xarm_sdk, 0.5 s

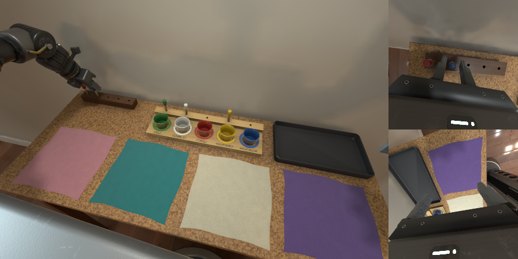R 400 -330 1093, 0 0 -100, -100 -1 0, 110. L 636 615 927, 43 -2 -90, -4 -100 0, 31. Base. Head 16 51. Camera 124 21 1443, 61 17 -78, 27 -96 0
right.set_servo_cartesian([400.3, -329.9, 1093.1, -179.8, -0.3, -89.6])
right.set_gripper_position(850)
left.set_servo_cartesian([635.5, 614.8, 927.4, 180.0, -25.2, -2.4])
left.set_gripper_position(241)
base.move(0.0, 0.0, 0.0)
head.move(15.7, 50.9)

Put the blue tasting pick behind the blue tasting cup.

right.set_servo_cartesian([400.1, -330.1, 1093.0, -179.8, -0.3, -89.6])
left.set_servo_cartesian([636.1, 614.2, 922.1, 180.0, -25.3, -2.4])
left.set_gripper_position(210)
